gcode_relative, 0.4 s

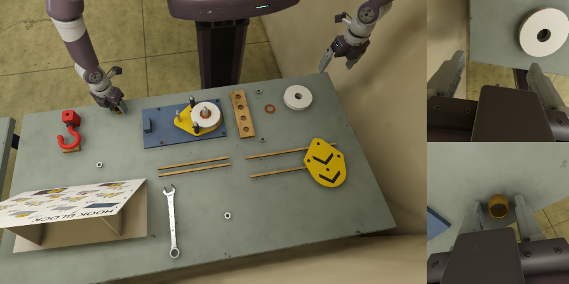R 249 -482 21, 0 1 -100, -40 -92 -1, 48. L 279 341 149, 1 0 -100, 0 -100 0, 94. Base. Camera 792 -180 816, -39 6 -92, 15 99 0

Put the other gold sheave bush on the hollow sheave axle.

T1 G91 G1 X-0.4 Y-0.5 Z0.2 A0.1 B0.1 C0.0 S11.1
